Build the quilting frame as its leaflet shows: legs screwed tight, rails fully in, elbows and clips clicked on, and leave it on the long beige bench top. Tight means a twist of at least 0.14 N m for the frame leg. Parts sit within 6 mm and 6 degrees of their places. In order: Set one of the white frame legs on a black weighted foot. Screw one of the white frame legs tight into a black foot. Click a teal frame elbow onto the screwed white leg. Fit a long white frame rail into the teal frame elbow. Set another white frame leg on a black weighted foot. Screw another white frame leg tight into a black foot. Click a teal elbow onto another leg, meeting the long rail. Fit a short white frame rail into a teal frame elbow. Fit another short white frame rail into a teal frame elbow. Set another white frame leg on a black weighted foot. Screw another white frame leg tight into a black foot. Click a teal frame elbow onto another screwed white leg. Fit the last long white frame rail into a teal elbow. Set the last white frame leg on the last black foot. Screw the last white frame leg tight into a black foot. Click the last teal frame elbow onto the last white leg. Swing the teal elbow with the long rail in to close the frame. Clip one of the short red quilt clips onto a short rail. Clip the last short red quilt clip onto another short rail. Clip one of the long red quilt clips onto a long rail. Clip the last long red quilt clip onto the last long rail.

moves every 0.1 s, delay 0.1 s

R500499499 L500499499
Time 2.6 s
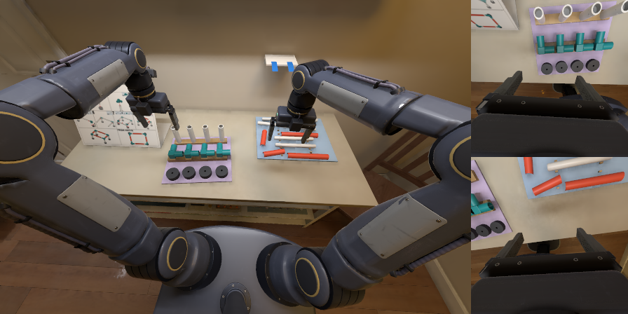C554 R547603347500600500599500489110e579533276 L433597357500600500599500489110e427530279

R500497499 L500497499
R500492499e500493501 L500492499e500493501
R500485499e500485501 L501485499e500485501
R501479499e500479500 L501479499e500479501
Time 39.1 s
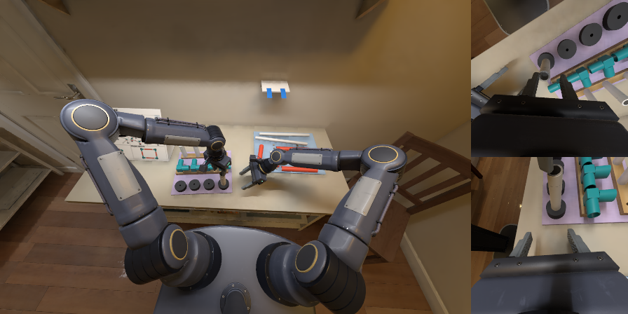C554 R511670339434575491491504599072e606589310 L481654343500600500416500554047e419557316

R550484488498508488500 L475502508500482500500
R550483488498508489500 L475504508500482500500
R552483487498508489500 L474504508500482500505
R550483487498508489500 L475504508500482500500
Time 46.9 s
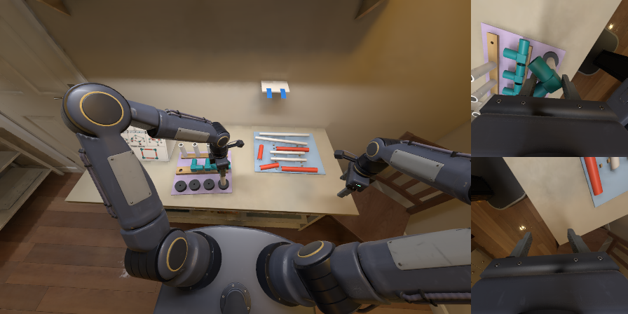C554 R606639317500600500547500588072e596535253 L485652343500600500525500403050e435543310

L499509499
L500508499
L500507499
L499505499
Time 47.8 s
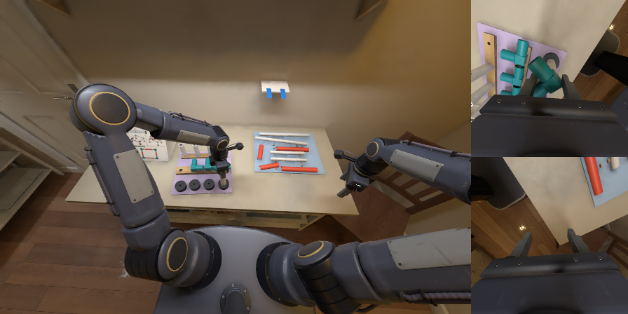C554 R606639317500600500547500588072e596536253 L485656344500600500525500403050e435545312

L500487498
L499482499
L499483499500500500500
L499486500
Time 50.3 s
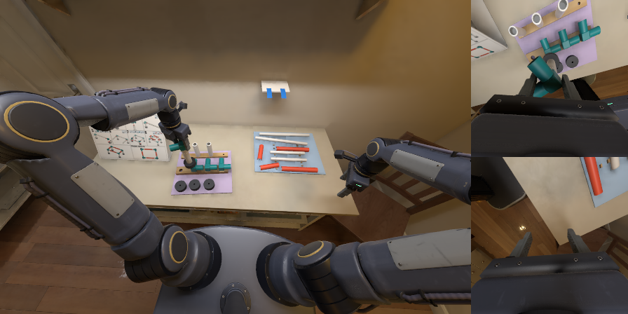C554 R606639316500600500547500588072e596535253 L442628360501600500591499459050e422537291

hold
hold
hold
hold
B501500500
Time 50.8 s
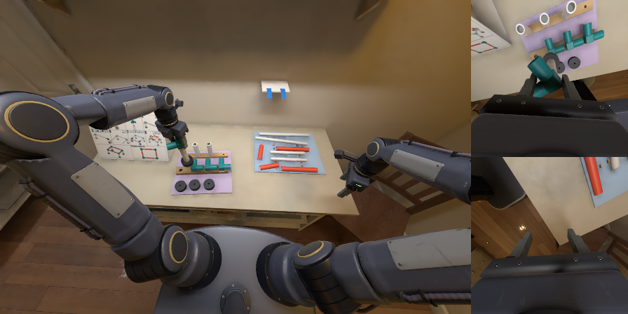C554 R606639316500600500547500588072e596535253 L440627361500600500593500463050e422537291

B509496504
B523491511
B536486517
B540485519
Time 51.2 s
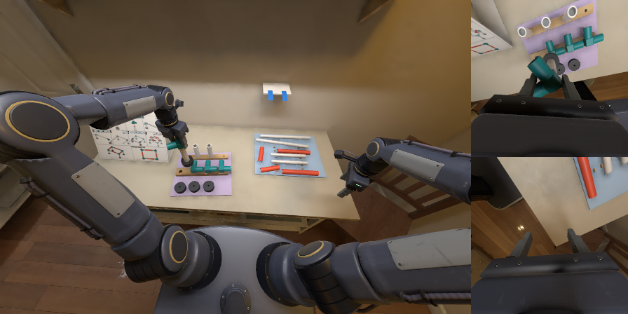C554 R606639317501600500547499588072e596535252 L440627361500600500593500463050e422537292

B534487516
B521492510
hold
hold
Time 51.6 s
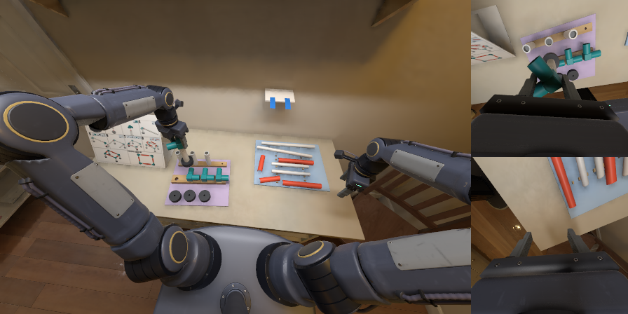C554 R606639316500600500547500588072e595535251 L440627360500600499593500463050e421536289

L498498498500500499500
hold
hold
hold
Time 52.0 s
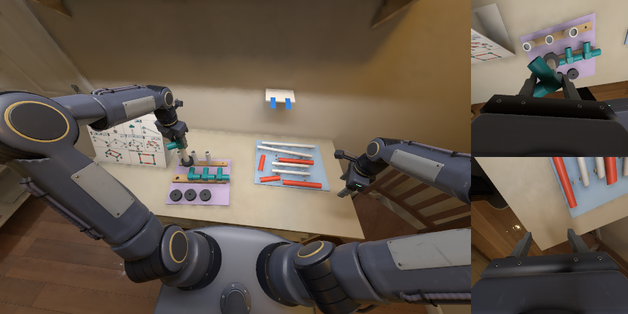C554 R606639316500600500547500588072e596535253 L440627361501600499593499463050e422537291

hold
hold
hold
R498503507500499501497 L500498500500482500500
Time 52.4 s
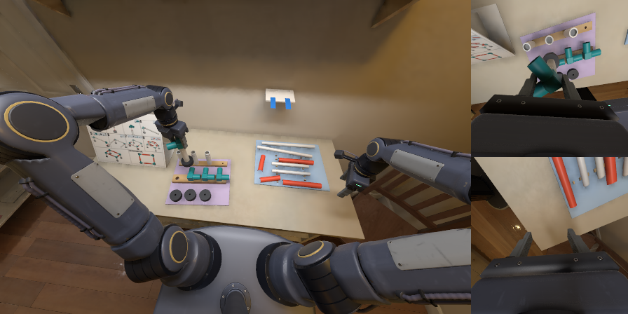C554 R606639316500600500547500588072e596535253 L440627361501600499593499463050e422537291

R496506517501498502500 L500498499500464500500
R494510528501497502500 L500498499500457500500
R492512535501497503500 L500498499499456500500
R490515542502496504492 L500498499499456500500
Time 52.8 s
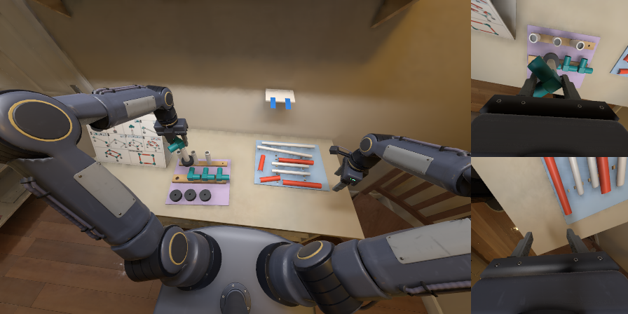C554 R604642326498600500544501590069e601539258 L440627361501600500599499512050e424536291

R490516545503496504488 L500497500500460500500
R489516546502496504500 L500491505500470500500
R489516547502495504495 L500484512500481500500
R489517547502495504500 L499481522500485500500
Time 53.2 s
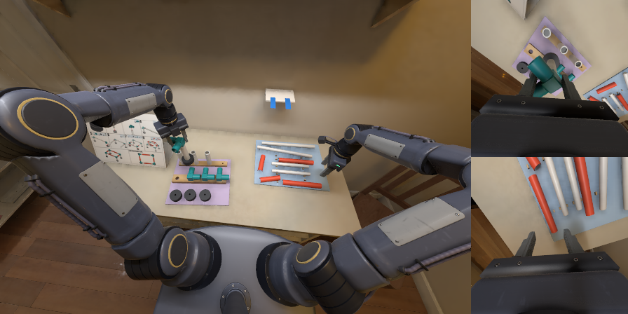C554 R600649345491600502539501592053e609550274 L440625363501600499580500559050e426535292

R489516545503496504496 L500483530500484500500
R489516547503496505500 L500489537501481500500
R490516547502495504495 L500495540501481500500
R489516546502495504500e496540537 L499498540501481500500
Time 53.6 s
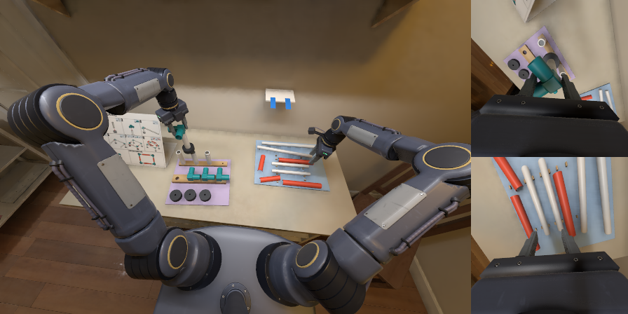C554 R595657366484599504532501595044e611564290 L440620376501600499563500578050e429539300

R489515545503496504496 L499501538501481500500
R490515544503496504500 L500505535501481500500
R490514540502496504500 L500511531500482500500
R491516531502497503500 L499517525500481500500
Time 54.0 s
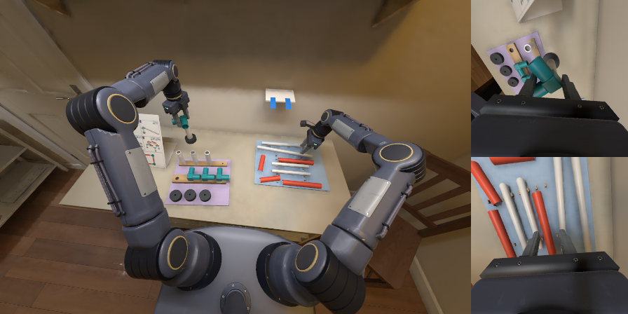C554 R591664385478597505526501597040e607581305 L440622393501600500538500592050e433548314

R492517520 L499523520501481501500
R494516509501499500500 L500528514501481501500
R496513503 L501533511501481500500
R499508500 L500537508500481500500
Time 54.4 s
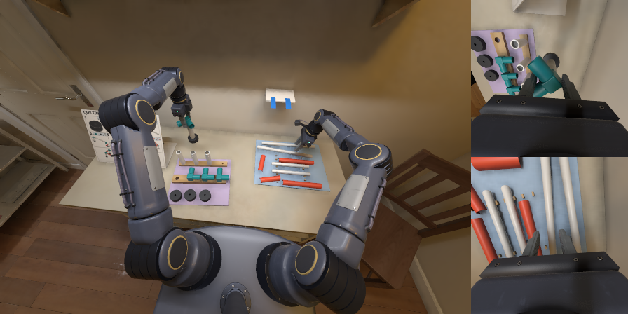C554 R588671393475597505523500597040e601592313 L440633401501600500511500599050e437557323

R499502499 L500538506500482500500
L500532504500486500500e500519512
L499525502501490500500
L499519501501493500500
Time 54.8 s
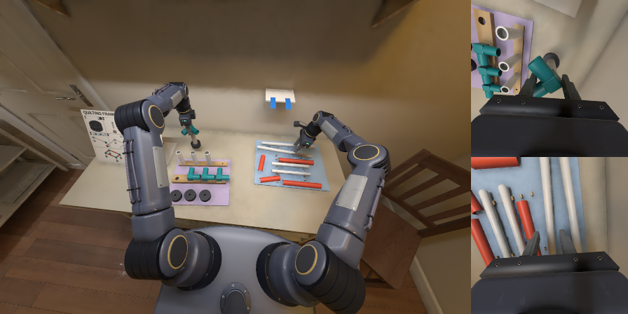C554 R587673393475597506523500597040e601593314 L440649404500600500486500599050e438565329

L500515500
L501513499500499500500
L500511499
L500505498
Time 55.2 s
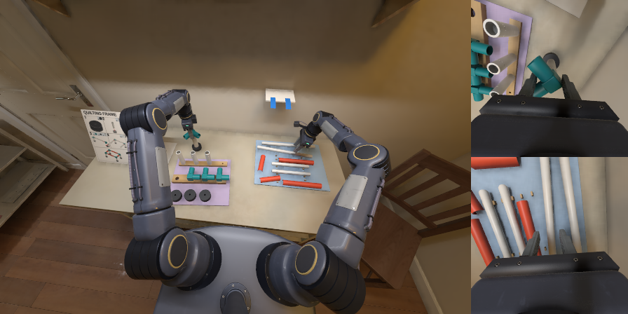C554 R587673393475597506523500597040e601593314 L440657405500600500482500598050e438568331

hold
hold
hold
hold
R497507500500500501500
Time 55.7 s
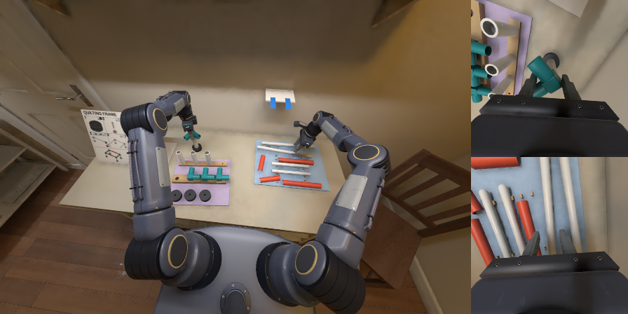C554 R587673393475597506523500597040e601593314 L440658405500600501482499598050e438569331

R495516501
R493523501
R494523501
R494520501
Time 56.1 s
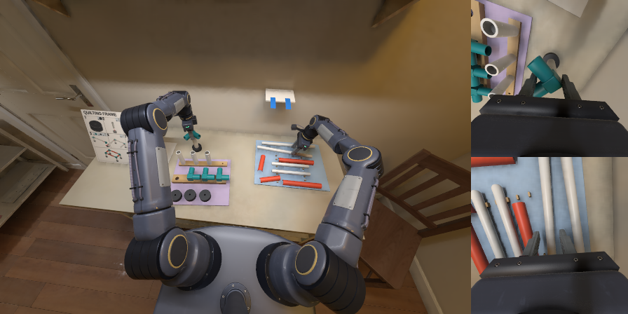C554 R585680394474597505523501597040e600597316 L440658405500600501482499598050e438569331

R495516500
R497508499
R499502499
hold
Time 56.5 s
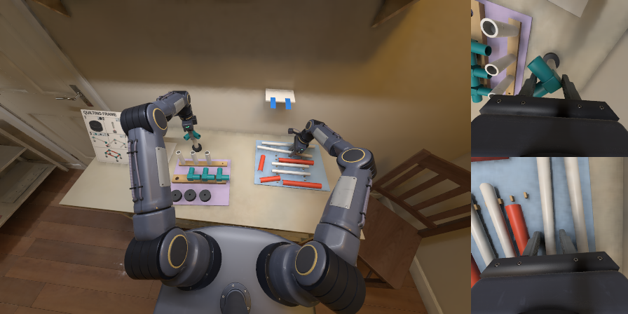C554 R584686394475597506523500597040e598602317 L440658405500600501482499598050e438569331

R500499499501500500460
hold
hold
hold
hold
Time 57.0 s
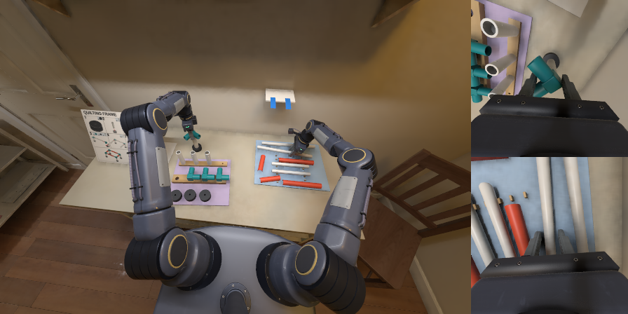C554 R584686394475596506523500597027e599601317 L440658405500600501482499598050e438569331

hold
hold
hold
R500490498
R499480498
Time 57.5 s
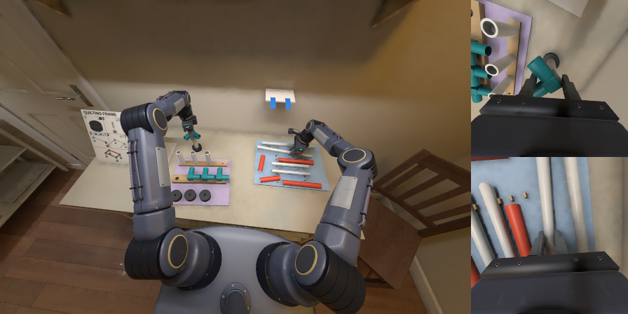C554 R584686394474596506523500597020e599601317 L440658405500600501482499598050e438569331

R495474494500501500500
R488473489500502500500
R478479479500503500500e510473487
R468486470500505501500
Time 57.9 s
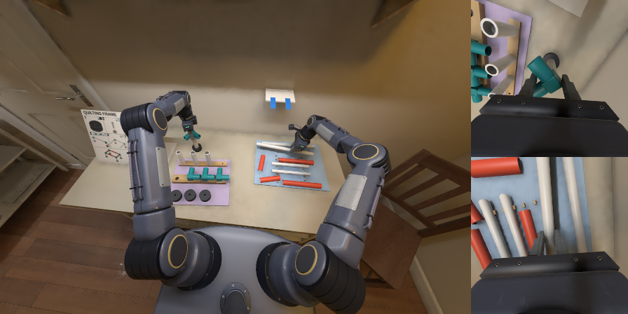C554 R580676391475597507525499597020e601592314 L440658405500600501482499598050e438569331

R462489464500506501500
R460489463499506501500
R458488465499506501500
R458488468500506500500
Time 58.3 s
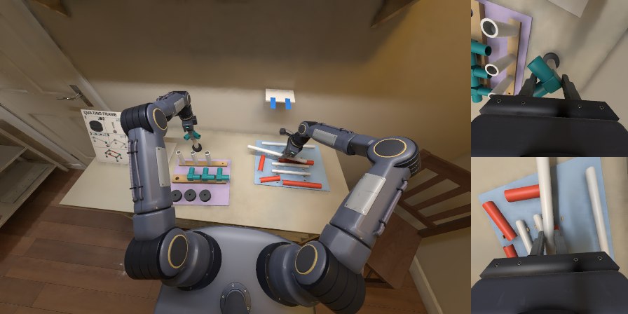C554 R564671377475596509534500594020e603578307 L440658405500600501482499598050e438569331

R455487471500505500500
R454487474500505500500
R452486478500506500500
R451486480500506501500
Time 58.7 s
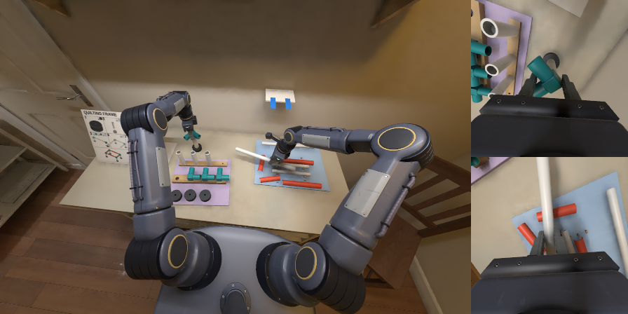C554 R544666365476596512542499591020e596565305 L440658405500600501482499598050e438569331

R451486484499506501500
R449485487500506500500
R449484494500506500500e466491508 L500499499
R449484501500506500500e466496510
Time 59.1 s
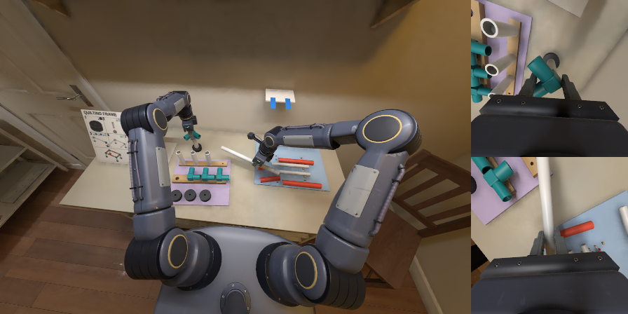C554 R523660359477596514550499587020e583557307 L440658405500600501482499598050e439569331

R450485508500506501500e465501512
R452486512500505501500e465503512
R459489513501505501500e469506512
R469493512501503500500
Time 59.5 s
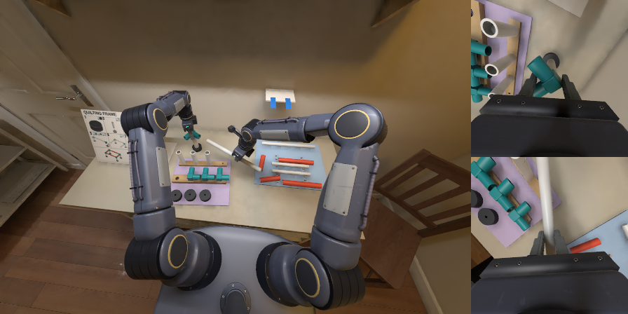C554 R502654363478596515557500582020e568556311 L440657405501600500482500598050e439569331

R479500509
R486504507500501500500
R494504504
hold
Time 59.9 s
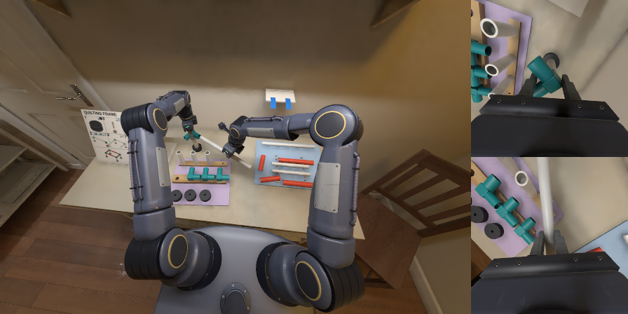C554 R493655367479596516560500580020e559559315 L440658405501600500482500598050e439569331

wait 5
R501499499
hold
hold
R496498500
R492498502
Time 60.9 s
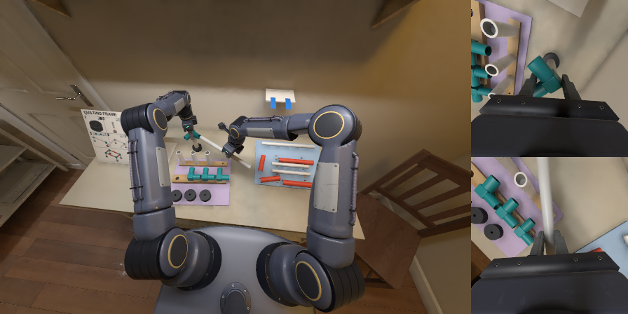C554 R493655368479596516560500580020e559559315 L440658405501600501482500598050e439569331

R490499504
R490499505
R488499507
R486499510
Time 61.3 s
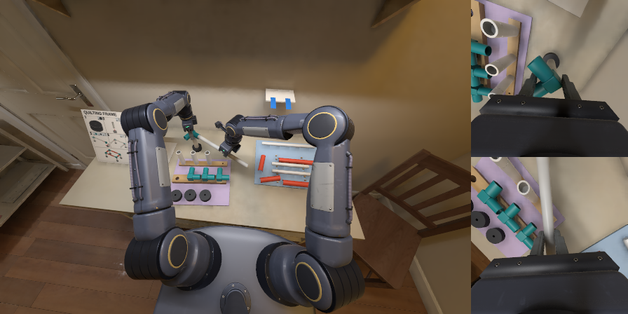C554 R489655369479597516559500580020e555561316 L440658405501600500482500598050e439569331

R488499509
R491499506
R493498505
R494498504
